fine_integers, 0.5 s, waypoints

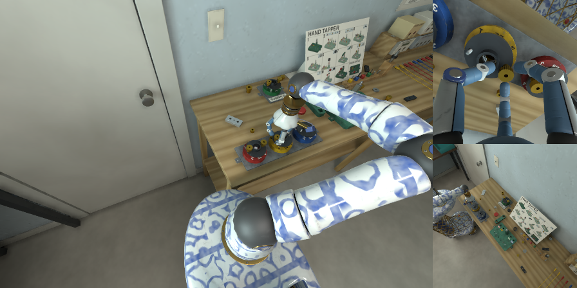R 335 -281 81, 1 -1 -100, 3 100 -1, 35, tips 0 -25 146, 22 12 146, -22 13 146. Base. Head -22 55. Camera 7 124 676, 53 -21 -82, -37 -93 0
33549,-28059,8130,440,31356,-152,3475,0,-2547,14630,2159,1234,14612,-2246,1268,14628,0,0,0,-3823,9594

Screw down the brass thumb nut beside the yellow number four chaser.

33551,-28021,8098,502,31360,-155,2334,0,-1870,14632,1588,926,14618,-1622,950,14635,-17,-3,-3,-3823,9595
